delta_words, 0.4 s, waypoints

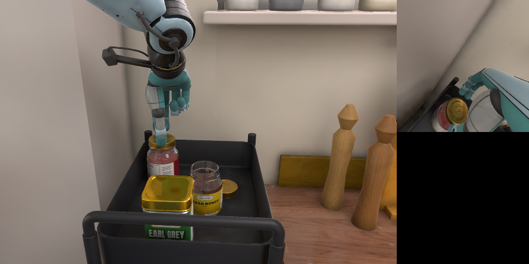R -81 258 635, 0 100 -1, -11 1 99, 65, tips 18 14 148, 28 97 149, 8 97 149, -12 48 79, -26 46 71. Camera 1069, 0 38 92, 100 0 0

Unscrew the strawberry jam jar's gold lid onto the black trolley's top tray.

R right 2 down 16 away 2 tipaway 0 close 4t500502500i500498500m500498500r499500500l501500500
